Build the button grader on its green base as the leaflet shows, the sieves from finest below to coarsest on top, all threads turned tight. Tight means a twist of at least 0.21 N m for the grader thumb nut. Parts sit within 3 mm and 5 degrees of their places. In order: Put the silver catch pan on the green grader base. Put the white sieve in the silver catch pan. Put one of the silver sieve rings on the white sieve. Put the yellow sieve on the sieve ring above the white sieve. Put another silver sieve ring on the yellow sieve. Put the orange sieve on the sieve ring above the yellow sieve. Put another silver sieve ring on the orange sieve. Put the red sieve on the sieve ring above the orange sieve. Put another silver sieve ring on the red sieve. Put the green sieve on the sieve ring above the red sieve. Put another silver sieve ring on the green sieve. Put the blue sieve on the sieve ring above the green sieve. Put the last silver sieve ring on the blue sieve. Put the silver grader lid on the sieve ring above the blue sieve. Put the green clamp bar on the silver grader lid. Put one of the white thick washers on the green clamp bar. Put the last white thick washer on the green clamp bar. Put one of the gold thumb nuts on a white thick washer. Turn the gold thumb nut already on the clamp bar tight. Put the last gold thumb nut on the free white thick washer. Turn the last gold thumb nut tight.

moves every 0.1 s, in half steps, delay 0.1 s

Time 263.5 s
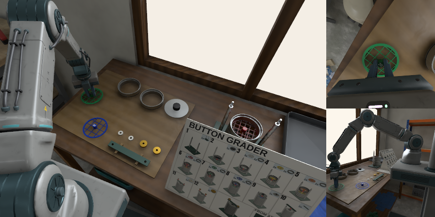C551 R411682417500600500596500530017e426557362

R568432474
R587442467
R597448461
R599450462
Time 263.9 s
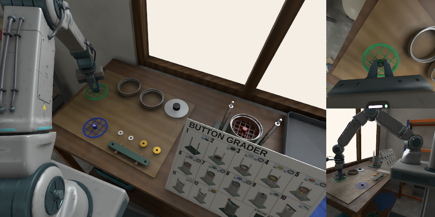C551 R423669412500600500596500530017e434544356

R600450461
R600450461
R600450461
R600452461
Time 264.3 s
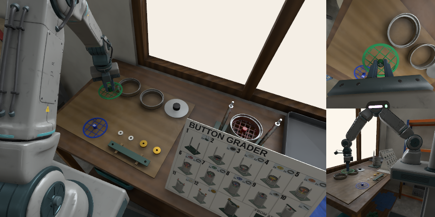C551 R443659405500600500595500530017e447533348

R600454461
R602454460
R602456460
R602458460
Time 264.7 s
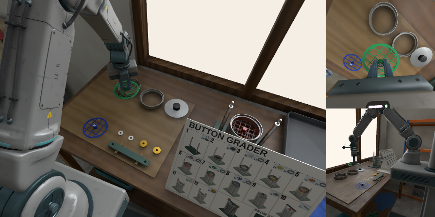C551 R463649397500600500595500530017e458526338

R602460460
R604460458
R604462458
R604464458
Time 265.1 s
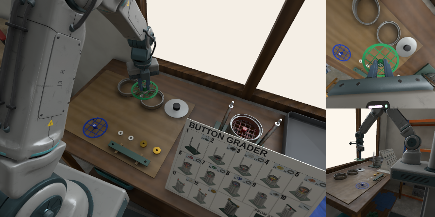C551 R484641389500600500595500530017e467521329

R604466461
R605466459
R605466459
R605466459
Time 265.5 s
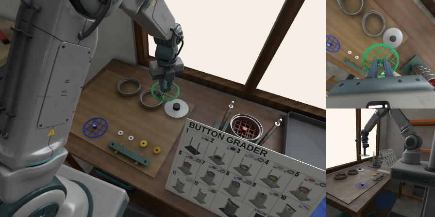C551 R506634381500600500595500530017e475519321

R605466459
R604468458
R604468458
R606468458
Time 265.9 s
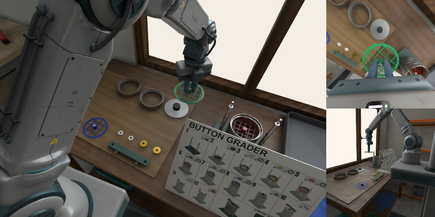C551 R527627373500600500595500530017e483520315

R606466458
R605466457
R604466458
R605468459
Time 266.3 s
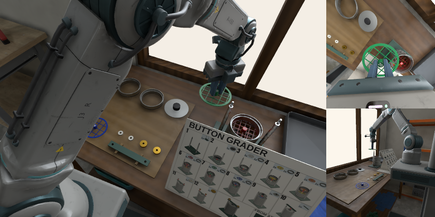C551 R549620365499600500595501530017e491523311

R605468459
R604476458
R591508463501500498500
R575548471
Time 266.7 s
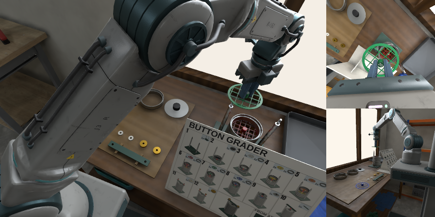C551 R570614357499600500596501530017e501531308

R544586485
R518604494
R500608500
R497596501
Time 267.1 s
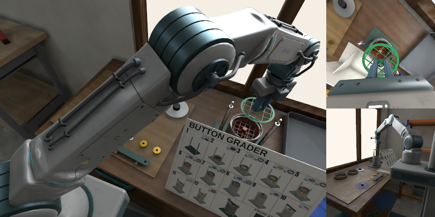C551 R580628353500600500596500530017e510541309

R500572500
R500546500
R500520500
hold
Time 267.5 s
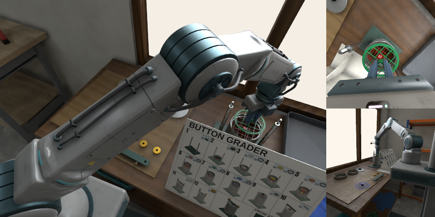C551 R580644353500600500595500530017e513547311

hold
R498512499
R497524498
R497532498
